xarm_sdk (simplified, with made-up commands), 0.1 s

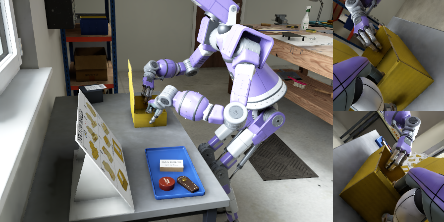R 473 -136 43, 35 28 -89, 2 95 31, 10, tips 14 39 121, 24 64 126, 7 64 124, -10 43 56. L 479 97 35, 35 -15 -92, 1 99 -15, 5, tips 15 -37 124, 23 -57 124, 6 -58 125, -11 -44 56. Base. Camera 703 1444 655, -20 -90 -39, -98 21 2
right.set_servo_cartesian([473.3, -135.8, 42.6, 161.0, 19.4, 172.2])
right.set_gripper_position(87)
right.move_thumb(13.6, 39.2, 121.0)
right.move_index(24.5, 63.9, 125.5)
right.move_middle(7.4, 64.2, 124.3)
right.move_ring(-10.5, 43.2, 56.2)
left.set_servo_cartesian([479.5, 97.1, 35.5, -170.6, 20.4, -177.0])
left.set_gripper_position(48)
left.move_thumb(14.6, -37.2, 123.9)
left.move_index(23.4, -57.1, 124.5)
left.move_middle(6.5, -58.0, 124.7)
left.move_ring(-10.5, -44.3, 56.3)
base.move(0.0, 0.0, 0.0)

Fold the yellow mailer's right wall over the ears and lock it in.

right.set_servo_cartesian([473.2, -136.5, 32.7, 159.9, 18.8, 171.9])
right.set_gripper_position(4)
right.move_thumb(20.6, 55.2, 115.0)
right.move_index(20.7, 45.9, 118.5)
right.move_middle(5.4, 46.2, 114.3)
right.move_ring(-10.4, 43.2, 56.5)
left.set_servo_cartesian([478.5, 97.6, 29.2, -170.6, 19.7, -177.0])
left.set_gripper_position(0)
left.move_thumb(17.2, -48.2, 120.2)
left.move_index(22.2, -53.7, 123.2)
left.move_middle(6.3, -52.9, 123.0)
left.move_ring(-10.6, -43.9, 56.4)
base.move(0.2, -0.1, 0.0)
